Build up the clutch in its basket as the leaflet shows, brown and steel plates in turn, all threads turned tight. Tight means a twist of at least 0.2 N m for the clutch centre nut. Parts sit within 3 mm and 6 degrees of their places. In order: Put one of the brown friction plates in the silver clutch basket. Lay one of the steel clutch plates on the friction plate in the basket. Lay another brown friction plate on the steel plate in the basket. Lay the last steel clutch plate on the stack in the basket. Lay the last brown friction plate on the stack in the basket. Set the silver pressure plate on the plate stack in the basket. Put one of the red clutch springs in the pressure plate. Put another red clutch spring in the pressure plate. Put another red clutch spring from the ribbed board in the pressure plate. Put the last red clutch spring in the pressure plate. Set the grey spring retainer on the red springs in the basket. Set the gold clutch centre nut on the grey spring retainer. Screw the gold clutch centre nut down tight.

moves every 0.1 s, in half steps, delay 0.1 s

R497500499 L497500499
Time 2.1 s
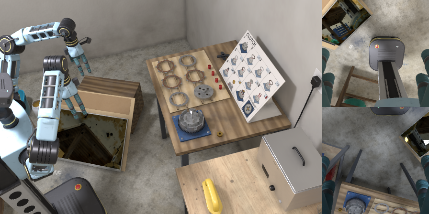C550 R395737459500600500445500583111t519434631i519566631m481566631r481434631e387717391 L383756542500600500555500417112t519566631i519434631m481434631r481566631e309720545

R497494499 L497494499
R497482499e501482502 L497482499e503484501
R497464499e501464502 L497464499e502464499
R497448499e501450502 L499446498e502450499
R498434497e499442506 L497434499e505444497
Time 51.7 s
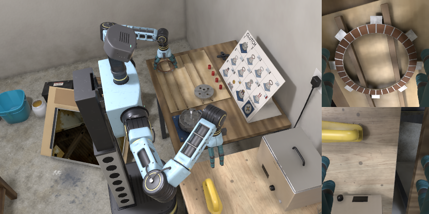C550 R533773419500600500477500597111t519434631i519566631m481566631r481434631e482746369 L484829613500600500600500501112t519566632i519434631m481434631r481566631e409760613

hold
Lt500495500i500506500m500506500r500494500
Lt500493500i500505501m500506501r500494501
Lt500496501i500507502m500507502r500493502
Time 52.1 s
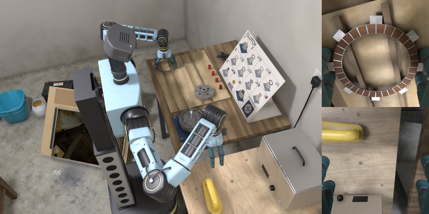C550 R533773419500600500477500597111t519434631i519566631m481566631r481434631e482746369 L485830613500600500600500501107t519561632i519438632m481438632r481562632e409760613

Lt500497499i500503499m500503499r500497499
Lr500498499
Lt500503499i500496499m500499499r500504499
Lt500499501i500504502m500503502r500497502
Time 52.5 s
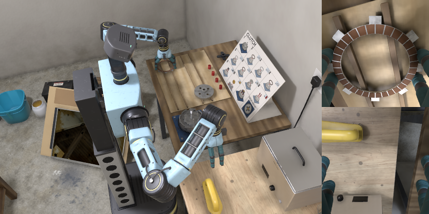C550 R533773419500600500477500597111t519434631i519566631m481566631r481434631e482746369 L485830613500600500600500501104t519560631i519439631m481440631r481560631e409760613

Lt500494501i500510502m500509502r500490502
Lt500492502i500511502m500509502
Lt500494501m500508501
Lm500508501
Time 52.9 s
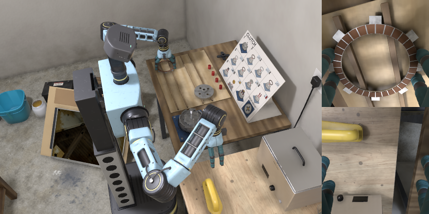C550 R533773419500600500477500597111t519434631i519566631m481566631r481434631e482746369 L485830613500600500600500501100t519558632i519442632m481442632r481558632e409760613

hold
hold
L499484498
L499466498
L501444490
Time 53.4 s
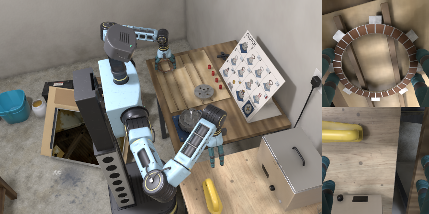C550 R533773420500600500477500597111t519434631i519566631m481566631r481434631e482746369 L485828613500600500600500501100t519558632i519442632m481442632r481558632e409760613

L503426479
L510410456500498500500
L517402433500496500500
L526406406500496500500
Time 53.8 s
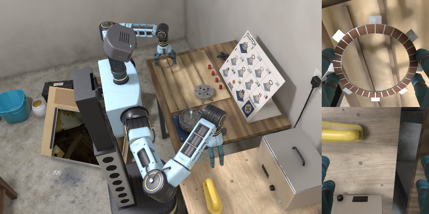C550 R533773420500600500477500597111t519434631i519566631m481566631r481434631e482746369 L486814607500600500600500502100t519558632i519442632m481442632r481558632e410759613

L531418384498494501500
L535432367498492501500
L536444357498492501500
L537456352498492501500e618436509
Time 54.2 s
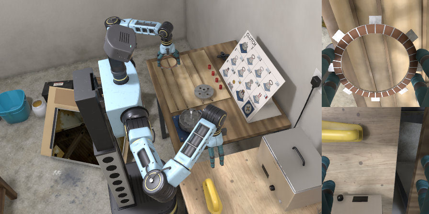C550 R533773419500600500477500597111t519434631i519566631m481566631r481434631e482746369 L492802586500600501600500506100t519558632i519442632m481442632r481558632e422753617

L538464349498490501500
L540472348498490501500
L540478348498488501500
L539484346497490499500
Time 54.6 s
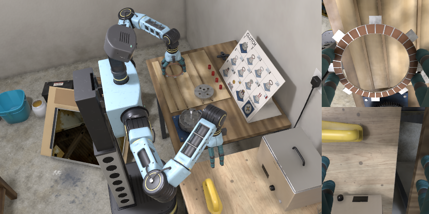C550 R533773419500600500477500597111t519434631i519566631m481566631r481434631e482746369 L500796562499600501599500511100t519558632i519442632m481442632r481558632e446741615

L539488346497490499500e645436431
L538492345497490499500e640442415
L539496344497490499500e634452400
L539500344497490499500e625464387
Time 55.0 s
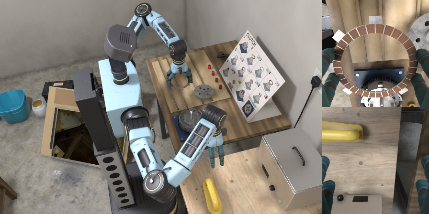C550 R533773419500600500477500597111t519434631i519566631m481566631r481434631e482746369 L507795537499600502599500517100t519558632i519442632m481442632r481558632e470731602

L540504345496490498500e612478381
L538514349496492498500e599488375
L536524357496494498500
L530540378
